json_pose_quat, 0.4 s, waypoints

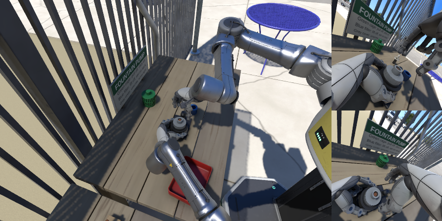R 590 -203 125, 0 1 -100, 55 -84 -1, 73, tips 11 6 134, 26 96 136, 7 96 135, -11 44 71. L 602 -184 33, -66 -63 -41, -69 72 0, 70, tips 12 -8 134, 25 -96 138, 7 -93 135, -11 -47 61. Camera 603 349 729, 7 -67 -74, -100 -9 -1
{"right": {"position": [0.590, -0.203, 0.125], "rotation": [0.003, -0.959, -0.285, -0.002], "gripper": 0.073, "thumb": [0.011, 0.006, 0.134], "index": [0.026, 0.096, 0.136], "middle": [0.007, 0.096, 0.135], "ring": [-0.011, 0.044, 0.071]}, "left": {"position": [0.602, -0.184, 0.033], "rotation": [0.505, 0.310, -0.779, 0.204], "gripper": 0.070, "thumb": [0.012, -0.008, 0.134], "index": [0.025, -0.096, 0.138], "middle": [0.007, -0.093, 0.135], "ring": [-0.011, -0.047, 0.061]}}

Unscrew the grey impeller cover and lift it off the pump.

{"right": {"position": [0.599, -0.188, 0.104], "rotation": [-0.001, -0.976, -0.217, 0.000], "gripper": 0.074, "middle": [0.007, 0.095, 0.135]}, "left": {"position": [0.603, -0.184, 0.027], "rotation": [0.508, 0.311, -0.778, 0.202], "gripper": 0.056, "thumb": [0.015, -0.047, 0.127], "index": [0.025, -0.090, 0.140], "middle": [0.006, -0.073, 0.132]}}
